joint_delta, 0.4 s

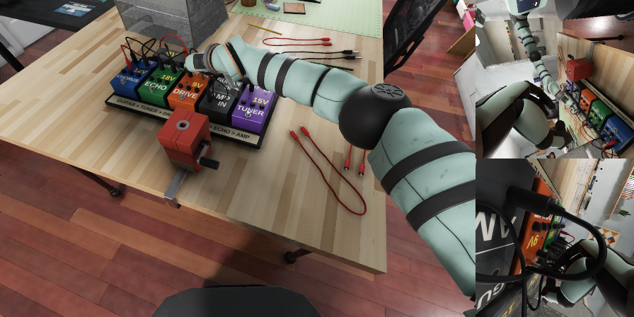R joints 94 18 -75 48 -118 20 124, 753 93 102, 85 2 -52, -3 100 0, 3, tips 14 27 90, 15 47 92, 6 38 53. L joints 95 113 -77 91 -42 82 24, 499 419 301, 73 -23 -64, 30 96 0, 13, tips 14 -21 90, 14 -57 92, 5 -37 62. Torso joints 164. Base. Head -1 44. Camera 193 1 473, 54 -2 -84, -2 -100 1

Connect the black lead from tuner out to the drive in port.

R500517482535449497571497t501509496i502491495m500500500 L500500500500500500500499t500501500i500500500m500500499 B500500500
